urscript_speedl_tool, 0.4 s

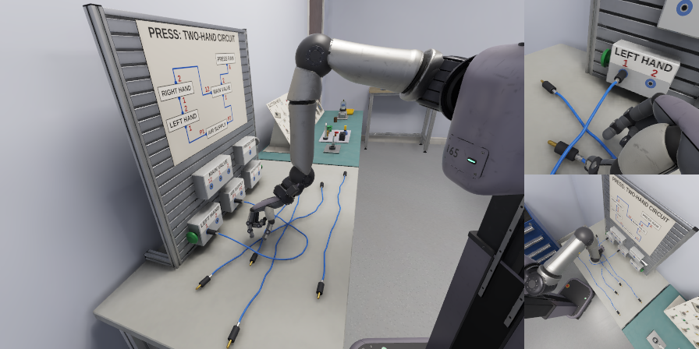R -45 429 507, -21 79 -58, -94 0 34, 13, tips 13 21 104, 13 57 105, 6 37 62, -8 34 55. Base. Camera 479, -4 44 90, 100 8 0

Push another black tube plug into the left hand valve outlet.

speedl(in_tool([0.002, 0.000, 0.009, -0.02, 0.03, 0.02]), a=5)
rq_move(213)
set_thumb([0.000, 0.000, 0.000])
set_index([0.000, 0.000, 0.000])
set_middle([0.000, 0.000, 0.000])
set_ring([0.000, 0.000, 0.000])
set_base([0.000, 0.000, 0.000])
